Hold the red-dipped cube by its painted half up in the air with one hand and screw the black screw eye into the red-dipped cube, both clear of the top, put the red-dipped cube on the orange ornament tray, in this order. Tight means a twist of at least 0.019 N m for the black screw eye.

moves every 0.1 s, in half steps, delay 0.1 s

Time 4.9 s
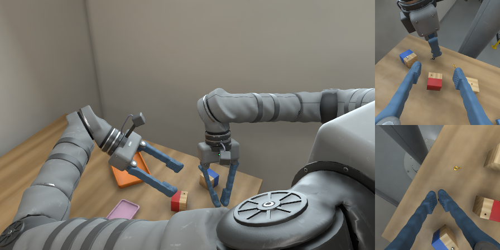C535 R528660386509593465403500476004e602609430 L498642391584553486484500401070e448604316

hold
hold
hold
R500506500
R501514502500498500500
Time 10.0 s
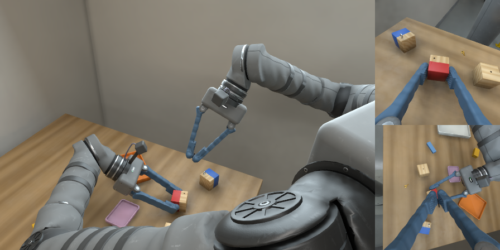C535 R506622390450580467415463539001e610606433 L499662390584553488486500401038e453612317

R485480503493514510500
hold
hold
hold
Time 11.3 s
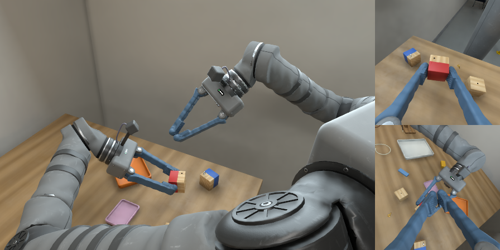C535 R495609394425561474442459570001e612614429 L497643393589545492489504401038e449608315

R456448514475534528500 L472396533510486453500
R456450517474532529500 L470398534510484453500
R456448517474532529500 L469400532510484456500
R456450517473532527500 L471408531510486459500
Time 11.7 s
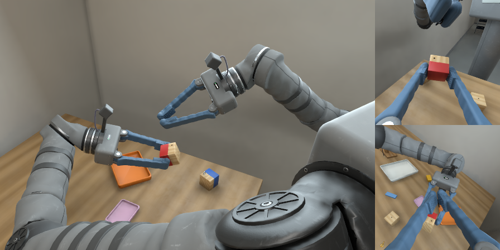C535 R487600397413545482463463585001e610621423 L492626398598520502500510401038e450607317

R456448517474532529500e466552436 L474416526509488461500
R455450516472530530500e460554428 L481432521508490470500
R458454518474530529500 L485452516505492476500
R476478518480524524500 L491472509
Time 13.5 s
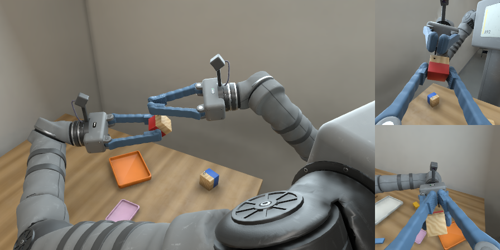C535 R481595403401515500496480598001e609639402 L487610404599495510511515402038e452609319

R507510503
R507508503501498504500
R507508503
R506508501
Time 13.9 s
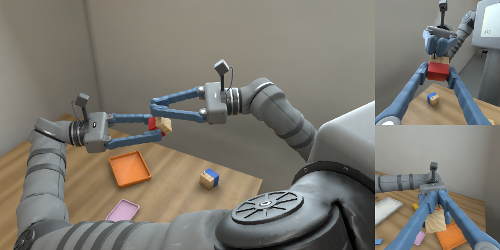C535 R482596404401511499496479598001e613640401 L487610404599495510511515402038e452609319

R504506499
R504506499
hold
hold
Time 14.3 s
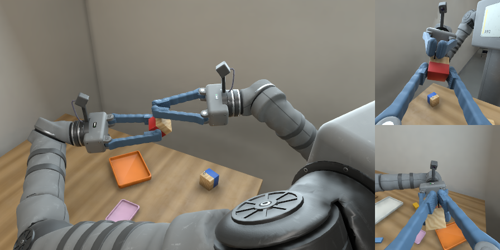C535 R483597404401511498496479598001e615640401 L487610404599495510511515402038e452609319

hold
R500500500
R497496500
hold
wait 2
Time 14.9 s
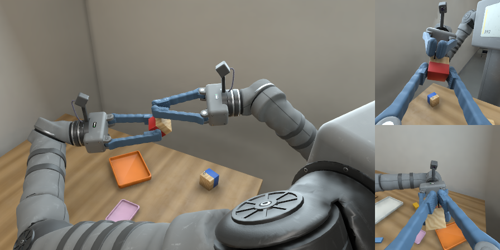C535 R483597404401511498496479598001e614640401 L487610404599495510511515402038e452609319

hold
hold
R500498500500500500516
hold
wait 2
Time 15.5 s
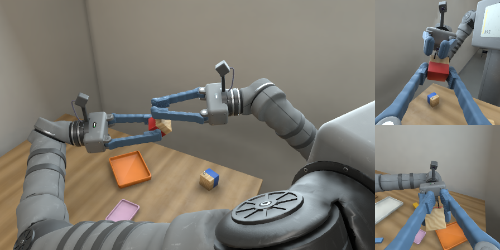C535 R483597404401511498496479598022e614640402 L487610404599495510511515402038e452609319

hold
R500502500
R499502498500502497500 L499502498500498503500
R499504496500504490500 L497506500500498510500e498502494
R500508493500506480500 L495512496500498517500
R501512492501508470500 L494520495500496527500
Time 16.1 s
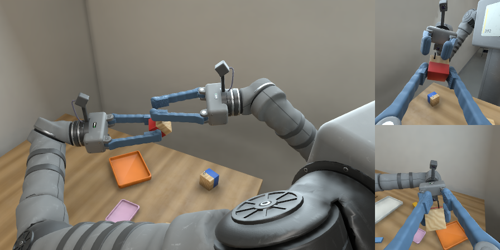C535 R483597404401513499496479598022e613640401 L487610404599496511511515402038e451609318

R503516493502510462500e443476517 L494524492499496533500
R504518492502512459500e435468520 L493526490500496537500
R507520493501514457500 L493526490498496538500
R510524493501514457500 L493524490498496538500
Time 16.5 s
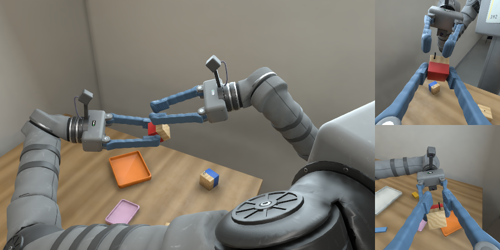C535 R483600402405532504497479598022e605637404 L486614402598513513511517402038e449607315

R510524493500514456500 L493524490499496540500
R511528492500514456500 L493522490499496540500
R513530493500514456500 L493522490498496538500
R513532493500512456500 L494522492500496537500
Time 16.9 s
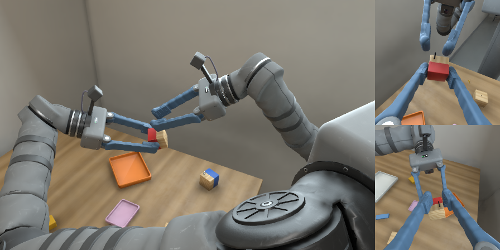C535 R485604401417554511500480598022e594630407 L485618401592536515509519402038e445603310

R512532496500512456500 L494524492500496537500
R511534495500512456500 L494522492500496537500
R513536493498512457500 L493522490498494538500
R511538495497512455500e458426538 L495520489498494538500
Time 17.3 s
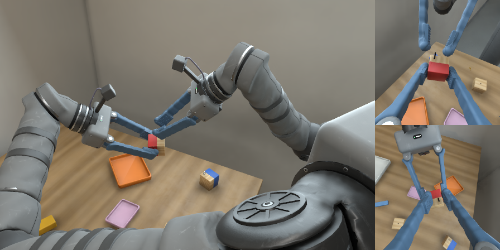C535 R487610400434573516502480598022e584622410 L484622399582555517507520402038e443599307

R511538495497512458500e467410553 L495520489500496537500
R509536499496510461500e476402559 L496518491500496534500
R509534499497508468500e482412550 L497514492500498527500
R507526500497506475500e486430535 L496510495498498521500
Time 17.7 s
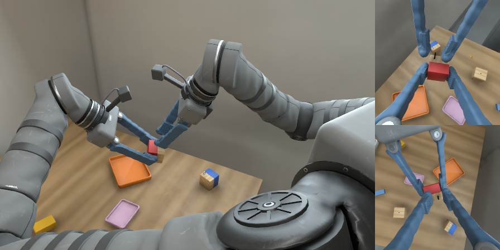C535 R488616398455587519504481598022e578609417 L483626398567572519505521402038e441596303

R506518501497504482500e491454521 L499506496498498514500
Re495476511 L499504498
hold
hold
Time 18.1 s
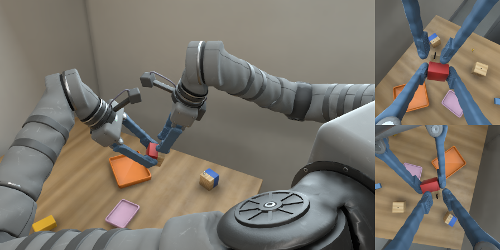C535 R489620398466592519505482598022e576599421 L483627397559578519504521402038e440595303

hold
R497504500500500500494
R494510499500500500478
hold
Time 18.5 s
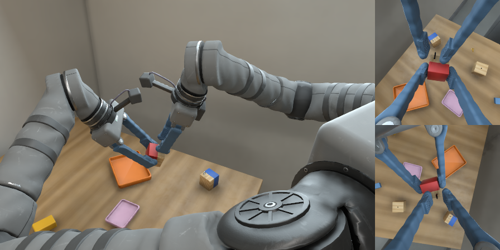C535 R489620398467592518505482598022e576599422 L483627397559578519504521402038e440595303

hold
R499502498
R499502498497508502500
R499502498486540508500
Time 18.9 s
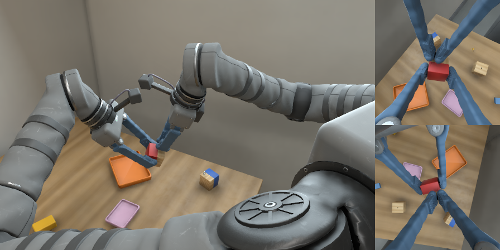C535 R489621398467592518505482598001e576600421 L483627397559578519504521402038e440595303

R500502500472578515500e501488509
R500502500461606521500e504484512
R500502500456620524500e504482512
R500502500456622524500e504480512
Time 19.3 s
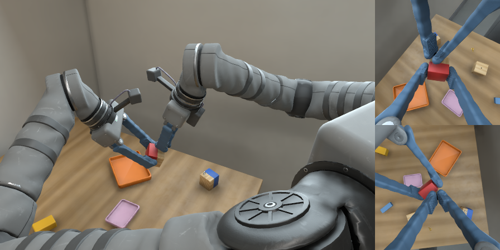C535 R489621398467592519549500587001e576598422 L483627397559579519504521402038e440595303

R499502498456622524500e504480512
R499502498454622526500e504480512
R500502500456618524500e504480512
R500502500466590517500e503486508
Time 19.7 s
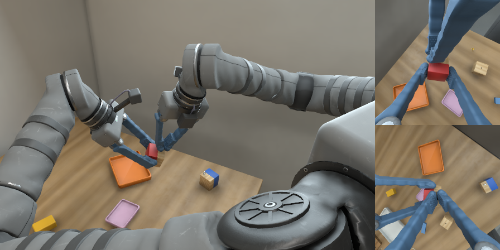C535 R489621398467592519591527531001e577594425 L483627397559579519504521402038e440595303

R499502498478558511500e502486506
R498500497487532507500e504450522
R498500497491522504500e511398539
R496500488492518503500e510330545
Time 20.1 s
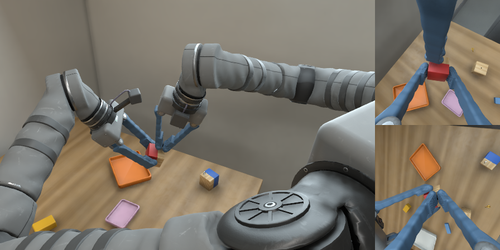C535 R489621398467592519594535494001e577590427 L483627397559578519504521402038e440595303

R500502493492518503500e511274532
R500502490491518504500e503246500 L502498503501500502500
R502502499491518504500e499244464
R503502500491520504500e490274431 L504496505
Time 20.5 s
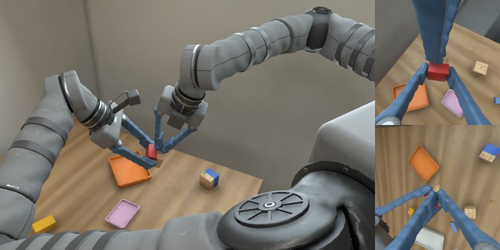C535 R489621397467593519591536480002e579546431 L483628396559578520504522402038e440595302

R501500502491520504500e483308411
R501500502492520503500e478348405
R500500503492520503500e476378402
R500502500489532505500e464378365
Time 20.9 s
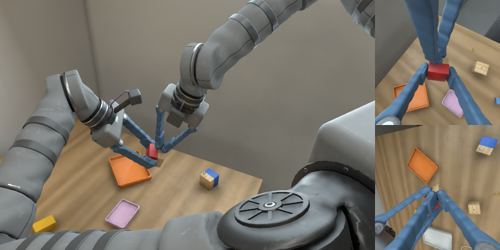C535 R489621398467593518588537469001e577523420 L483627397559578520504522402038e440595302

R500502500483550510500e455378328
R498498501481558511500e454404331
R497498502487544509500e468446380
hold
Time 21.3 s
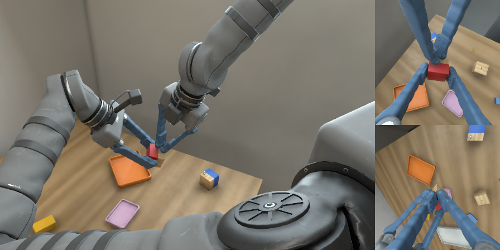C535 R489621398467593517574537444001e571503397 L483627397559578520504522402038e440595302

R498500501
hold
hold
R500502500502500499510
hold
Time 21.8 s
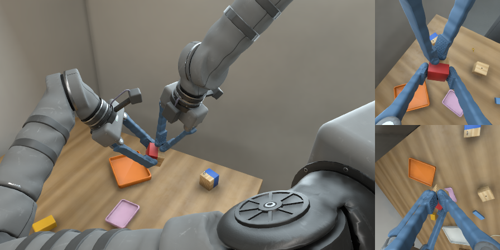C535 R489621398466592518570537439001e569500389 L483627397559578520504522402038e440595303

hold
hold
R498500501502494499500
R500500500514458492500
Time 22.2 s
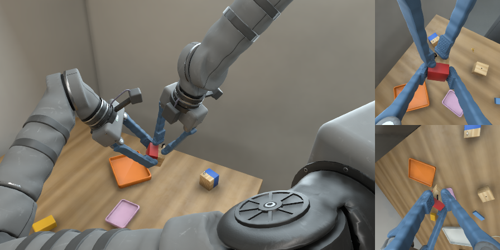C535 R489621398467593518570537439016e568500389 L483627397559578520504521402038e440595303

R500500500530416483500
R500500500541386478500
R500500500547374476500e522544585
R498500501548372478500e522548585
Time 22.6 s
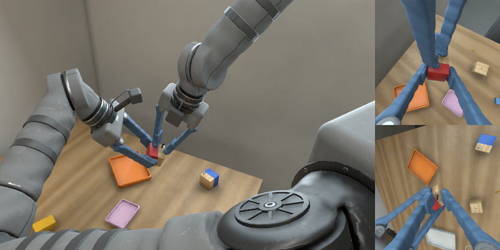C535 R489621398467593518590537475016e570503396 L483627397559578520504522402038e440595303

R498500501550370476500
R498500501548370475500
R500500500548370475500
R500500500548370475500
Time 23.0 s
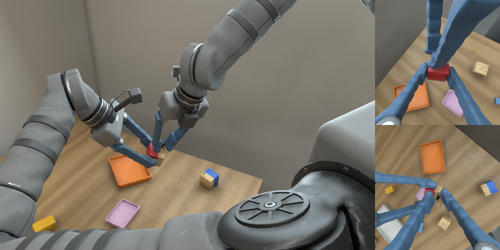C535 R489621398466592519582519553016e574511409 L483627397559579520504522402038e440595303

R500500500548370475500
R500500500548370475500
R500502500545376477500
R500502500532412482500
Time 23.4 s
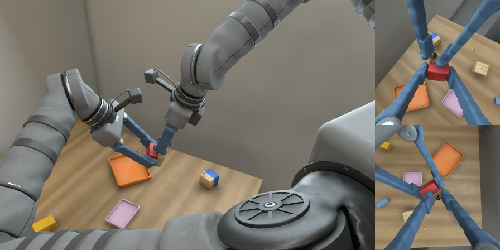C535 R489621398466592518521489597016e576518417 L483627397559579520504521402038e440595303

hold
hold
R500500500502496499484
hold
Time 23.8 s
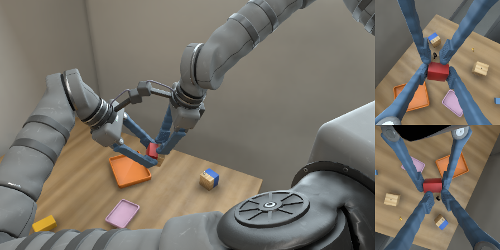C535 R489621398466592518482475595016e577521419 L483627397559579520504521402038e440595303

hold
hold
hold
hold
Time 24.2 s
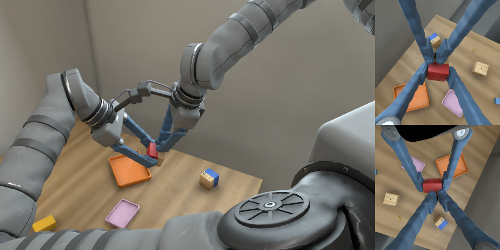C535 R489622398466592518482475595002e577521420 L483627397559578520504522402038e440595303

R500500500497508502500
R500500500484542509500e497482485
R500500500470584517500
R502498499459614522500
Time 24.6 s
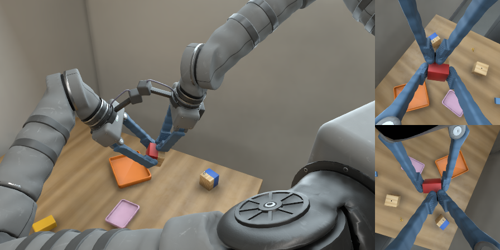C535 R488622398466592518489477597001e576521419 L483627397559578520504521402038e440595303

R502500499453626524500
R502500499452628525500
R502500499452630525500
R500500497452630525500e486460451
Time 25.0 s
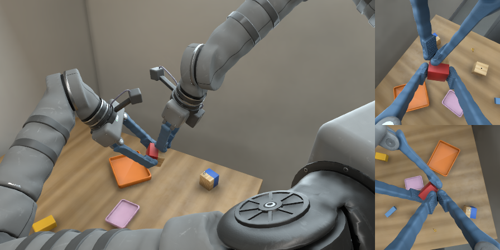C535 R489622399466592518556504583001e575515414 L483627397559578520504521402038e440595303

R500500497452630525500e485458445
R500500497452630525500
R500500497452632525500
R500500497452632525500
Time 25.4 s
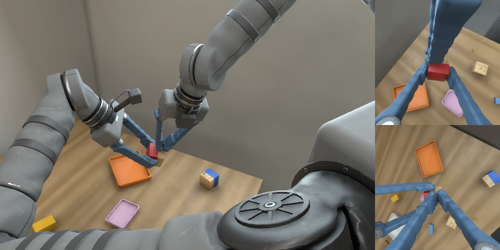C535 R489622399466592519594531517001e573508405 L483627397559578519504521402038e440595303

R499500496455622523510e475456407
R498498497467586516500e478464415
R498498497483546510500e485476442
hold
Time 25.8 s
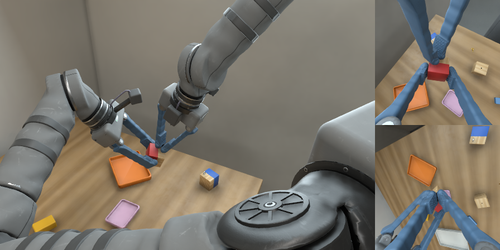C535 R489622398467593518575537446001e569502393 L483627397559578520504522402038e440595303

hold
hold
R500500500503492498500
R500500500516456491500
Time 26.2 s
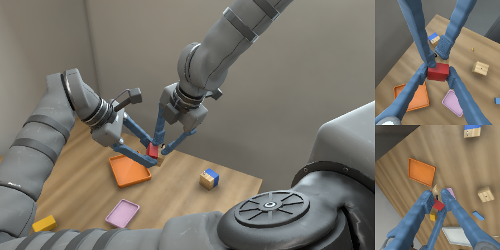C535 R489622398467593518570537439016e568501389 L483627397559579520504521402038e440595303

R500500500531416485500
R500500500542386480500
R500500500547374476500e524544588
R498500501548372475500e522550588
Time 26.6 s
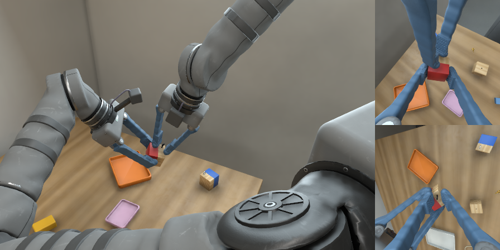C535 R489622398466592518590537476016e570503396 L483627397559579520504522402038e440595303

R498500504548370475500e521550576
R500498503548370475500
R500500500548370475500
R500500500548370475500
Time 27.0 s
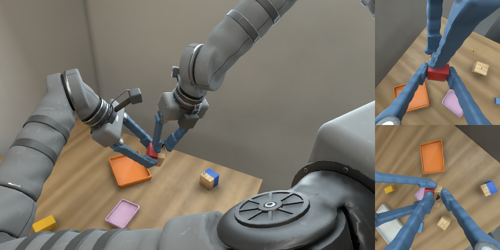C535 R489622398466592518582519554016e574511409 L483627397559579520504522402038e440595303

R500500500548370475500
R500500500548370475500
R500500500545376477500
R500502500532412482500
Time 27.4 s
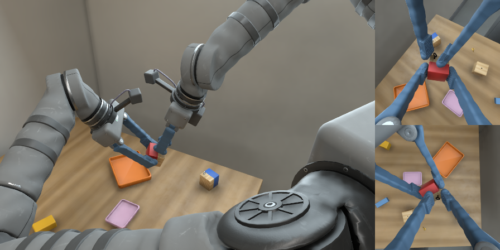C535 R489621398466592518521488597016e576518417 L483627397559579520504521402038e440595303

hold
hold
R500500500502496499484
hold
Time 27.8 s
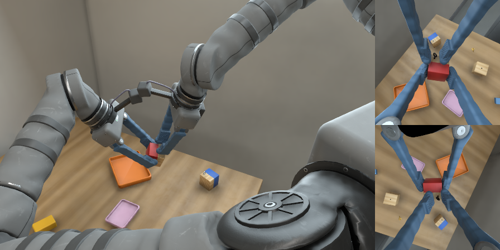C535 R489622398466592518482475595016e577521419 L483627397559579520504521402038e440595303

hold
hold
R500498500497508502500
R500498500484542509500e497482485
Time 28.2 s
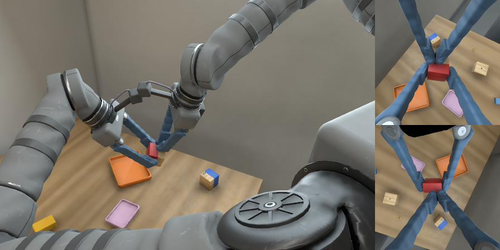C535 R489622398466592518481475595002e576521420 L483627397559578520504521402038e440595303

R500500500470584517500
R499500498459614522500
R502500499453626524500
R502498499452630525500
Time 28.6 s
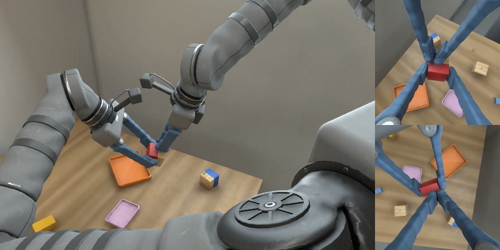C535 R489622398466592518520488597001e575518416 L483627397559578520504521402038e440595303

R502500499452630525500
R500500497452630525500e488460452
R500500497452630525500e486458446
R500498497452630525500
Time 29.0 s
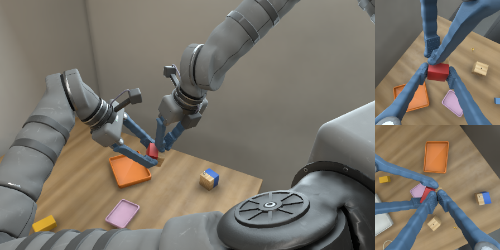C535 R489622399466592518582519555001e574512410 L483627397559578520504521402038e440595303

R500498497452630525500
R499500498452632525500
R500500497455624523500e474456406
R499498498467588516500e476462412
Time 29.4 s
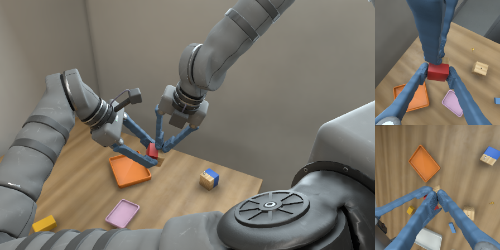C535 R489622399467592518590537476001e571506401 L483627397559578520504521402038e440595303

R499498498483548510500e486476439
hold
hold
hold
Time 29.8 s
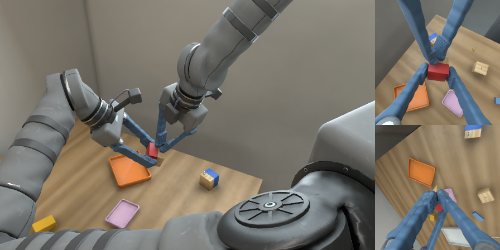C535 R489622399467593518570537439001e568501390 L483627397559578520504522402038e440595303

hold
R499498498500498500510
hold
hold
hold
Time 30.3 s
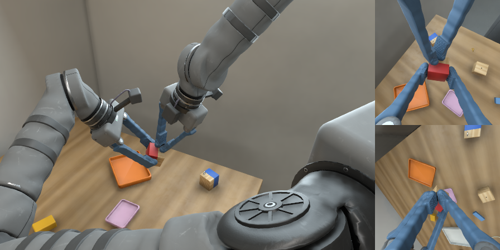C535 R489622399467593518570537439003e568501389 L483627397559578520504522402038e440595303

hold
hold
R500500500509476496500
R500500500523436488500
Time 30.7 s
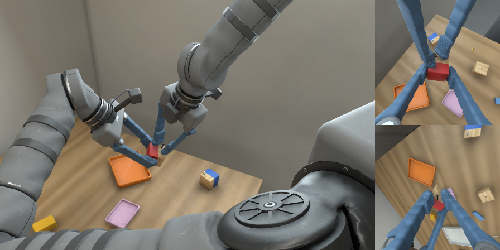C535 R489622398467593518571537440016e568501390 L483627397559579520504521402038e440595303

R502500499538400480500
R500502500544380476500e521538581
R500500500546372474500e524552594
R498500501546370474500e523554587
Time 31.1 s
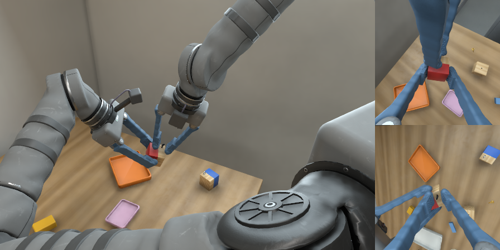C535 R489622398467593518594534496016e570504398 L483627397559579520504522402038e440595303

R500498503547370476500
R500500500548370475500
R500500500548370475500
R500500500548370475500
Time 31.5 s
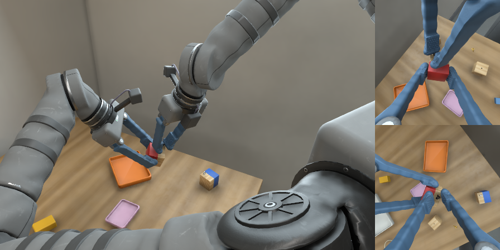C535 R489622398467593518571512570016e574512411 L483627397559579520504521402038e440595303

R500500500547370473500
R500500500547370473500
R500500500539392479500
R500500500523432488500
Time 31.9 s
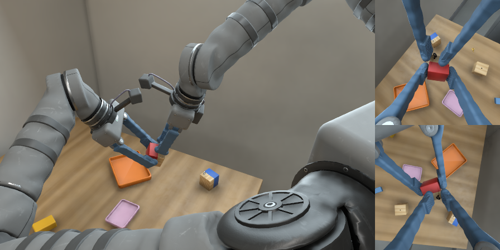C535 R489622398467593518502481598016e576519417 L483627397559579520504521402038e440595303

R500500500
hold
R500500500502498499484
R500500500500500500500
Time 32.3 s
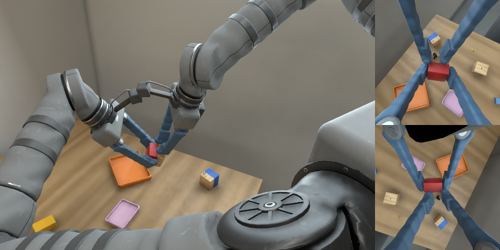C535 R489622398467593518481475595016e576522420 L483627397559579520504521402038e440595303

hold
hold
R500500500
hold
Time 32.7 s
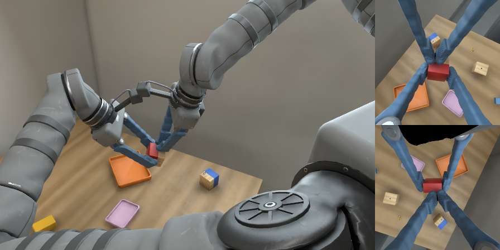C535 R489622398467593518481475595002e576522420 L483627397559579520504522402038e440595303

R502500499491524504500
R502500499477564512500e496476481
R502500499464602519500
R502500499456622524500
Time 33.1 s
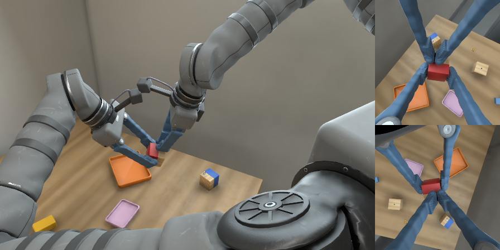C535 R489622398467593518502482598001e576521419 L483627397559578520504521402038e440595303

R502500499453630524500
R502500499452630525500
R500500497452632525500
R500498497453632527500e487456448
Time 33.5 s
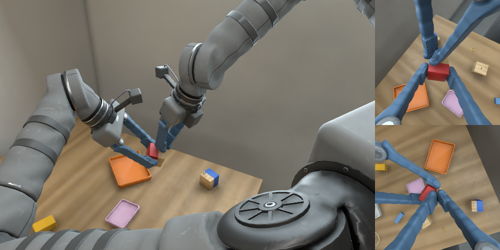C535 R489622399467593518570511571001e575515413 L483627397559578520504521402038e440595303

R500498497452632525500e484454440
R500500497452632525500e484456437
R500500497452632525500e482460434
R501500494452632525500e478456415
